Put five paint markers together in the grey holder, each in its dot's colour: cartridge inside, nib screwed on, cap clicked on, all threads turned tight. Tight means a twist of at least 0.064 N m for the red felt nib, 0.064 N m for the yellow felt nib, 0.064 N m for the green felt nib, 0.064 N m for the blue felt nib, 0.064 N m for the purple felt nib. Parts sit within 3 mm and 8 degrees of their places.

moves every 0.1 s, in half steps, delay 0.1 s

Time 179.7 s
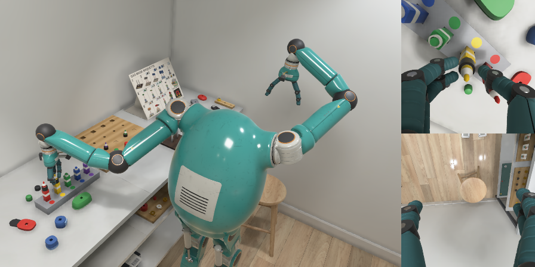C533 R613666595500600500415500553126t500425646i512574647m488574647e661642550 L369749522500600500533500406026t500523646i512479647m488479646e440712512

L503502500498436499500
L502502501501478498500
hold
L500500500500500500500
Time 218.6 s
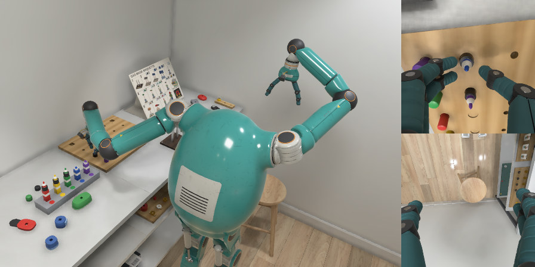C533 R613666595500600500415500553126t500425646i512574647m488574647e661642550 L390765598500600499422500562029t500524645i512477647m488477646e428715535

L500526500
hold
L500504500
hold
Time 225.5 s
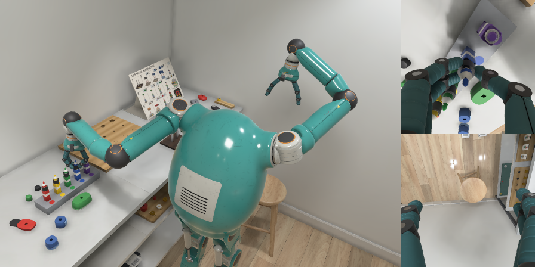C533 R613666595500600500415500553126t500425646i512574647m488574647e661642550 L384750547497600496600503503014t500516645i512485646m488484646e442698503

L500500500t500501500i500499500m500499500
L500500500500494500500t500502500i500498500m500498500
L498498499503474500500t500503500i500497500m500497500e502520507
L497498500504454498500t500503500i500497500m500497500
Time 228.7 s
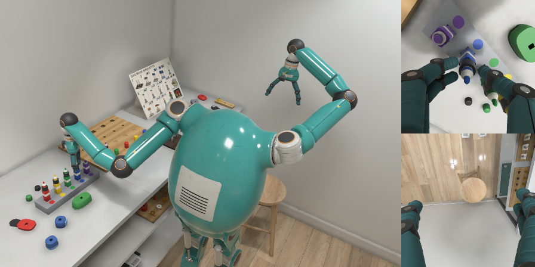C533 R613666595500600500415500553126t500425646i512574647m488574647e661642550 L383749547500600500524500403027t500523645i512479647m488478646e444717512

L499502502500500500500
Lt500496500i500505500
L500502500500508500500t500496500i500505500m500504500e499488492
L500500500500550500500t500501500i500505500m500504500e498470480
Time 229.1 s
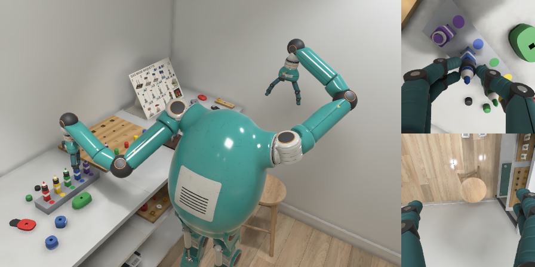C533 R613666595500600499415500553126t500425646i512574647m488574647e661642550 L383750547500600500522500402019t500519645i512483647m488482646e443715510

L498500499500594500500t500501500i500500499
L497500500502614501500i500500499m500504500
L497500500502616501500m500504500e498472486
L499500502500618500500m500504500
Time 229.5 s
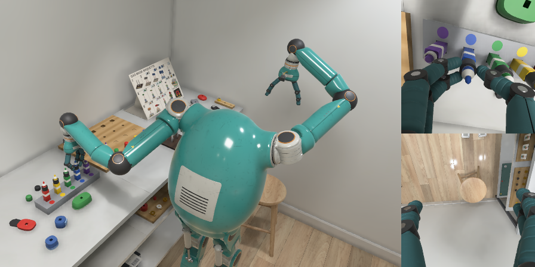C533 R613666595500600499415500553126t500425646i512574647m488574647e661642550 L383750547500600500446500416018t500520646i512483647m488487646e443707506

L499502502501618498500t500499500m500499500e498486496
L499500502503618500500t500494498i500504499m500502499
L500500503502618501500t500489496i500508497m500505497e499482492
L500500500502618501500t500487495i500511496m500508496
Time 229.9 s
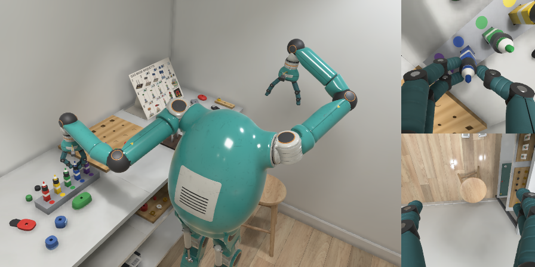C533 R613666595500600500415500553126t500425646i512574647m488574647e661642550 L383750547500600500401500489015t500518645i512483647m488488646e442703505

L499500502500618500500t500489496m500508497
L502500501500618500500i500511496e498480496
L503500502502618501500e500492497
L502500501502618501500e502496497
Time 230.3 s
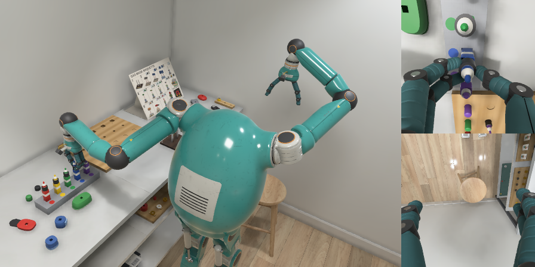C533 R613666595500600500415500553126t500425646i512574647m488574647e661642550 L383750548500600500438500578013t500517645i512484646m488490645e442699503

L502500501502616501500m500506498e502510501
L502500501502618501500e500508503
L502500501501618498500
L501500498500618500500e500500500
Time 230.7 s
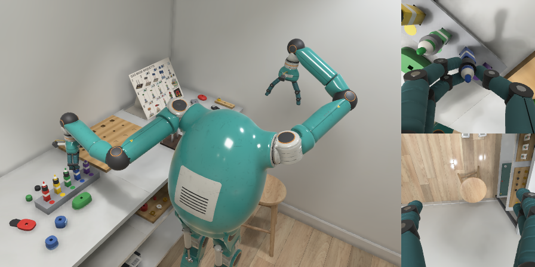C533 R613666595500600500415500553126t500425646i512574647m488574647e661642550 L383750547500600500522500598013t500517645i512484646m488490645e442699503

L501500498502618501500e504510501
L502500501503618500500
L500500500500618500500e501498498
L501500498502618501500e502510501
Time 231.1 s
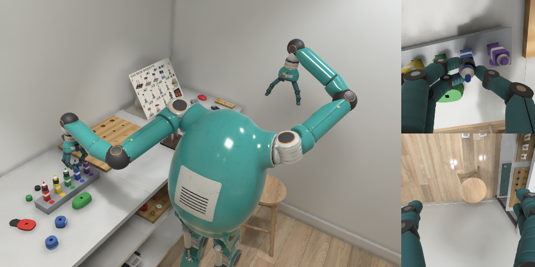C533 R613666595500600500415500553126t500425646i512574647m488574647e661642550 L383750547500600500584500554013t500517645i512484646m488490645e442699503

L501500498502610501500
L501500498500568500500
L500500500
hold
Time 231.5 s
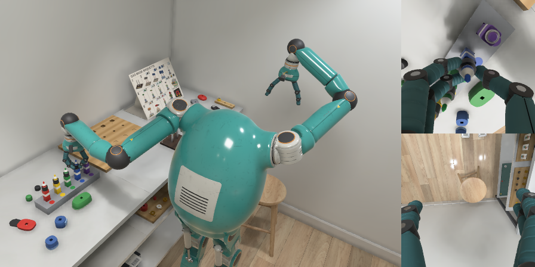C533 R613666595500600500415500553126t500425646i512574647m488574647e661642550 L384750547500600500600500504013t500517645i512484646m488490645e443698503

L500500500500500500500
hold
Lt500492497i500509497m500504498
Lt500497499i500503499m500502499
L500498500t500501500i500499500m500499500
Lt500502500i500498500m500498500
L500498500500492500500t500503500i500497500m500497500
L500496500500450500500t500503500i500497500m500497500e499514504
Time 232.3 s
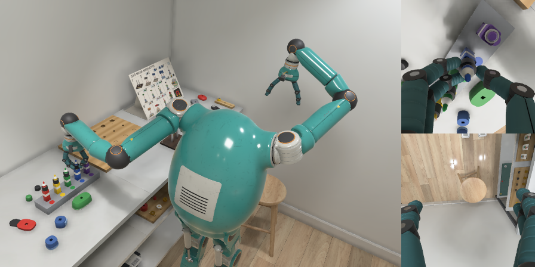C533 R613666595500600500415500553126t500425646i512574647m488574647e661642550 L384750547500600500600500505017t500519645i512482646m488488645e443698503

L500496503500406500500m500497500
L500498503500386500500t500501500m500494500e500522510
L497496500498384499500
L499498502498382499500m500495501e498524512
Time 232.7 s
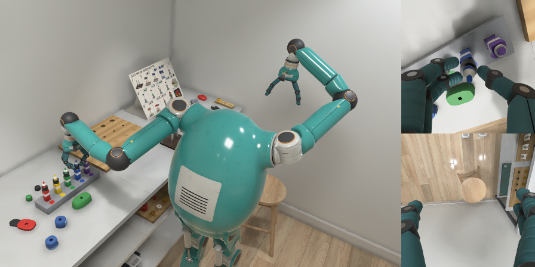C533 R613666595500600499415500553126t500425646i512574647m488574647e661642550 L384749548500600500574500567023t500522645i512479647m488483645e443702504

L499498502498382499500t500501500
L497500500500382500500m500498501e500528513
L496500499497382500500
L500500500498382499500m500499500e501530518
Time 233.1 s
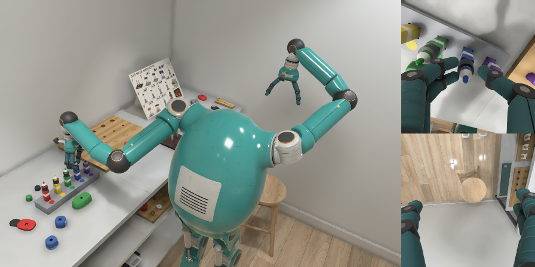C533 R613666595500600499415500553126t500425646i512574647m488574647e661642550 L383749548500600500493500600026t500522645i512479647m488480646e442708507

L500500500500384500500
L498502499498382499500e501530518
L498500499498382499500
L498500499498386499500e501514508
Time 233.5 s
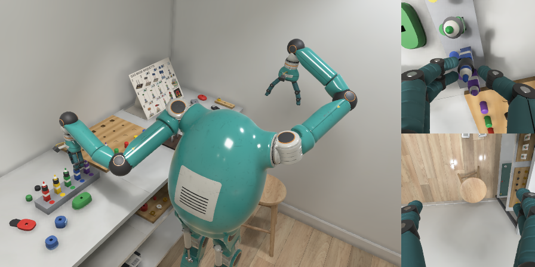C533 R613666595500600500415500553126t500425646i512574647m488574647e661642550 L383749548500600501418500557026t500523645i512479647m488479646e443714511

L500500497497388500500
L500500497497388500500e500504503
L500500500500388500500
L501500498500388500500e500500500
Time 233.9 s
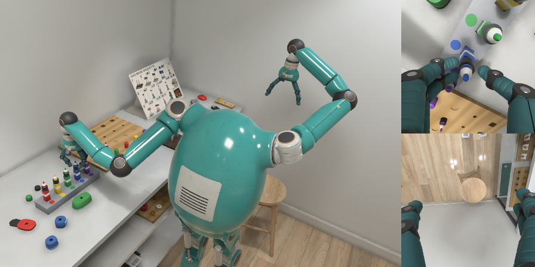C533 R613666595500600499415500553126t500425646i512574647m488574647e661642550 L383749547500600500403500476026t500523645i512479647m488479646e443716512

L501502498498388499500e500496497
L501502498498388499500e500496497
L502502501500388500500e501500498
L501502498500388500500e503504500
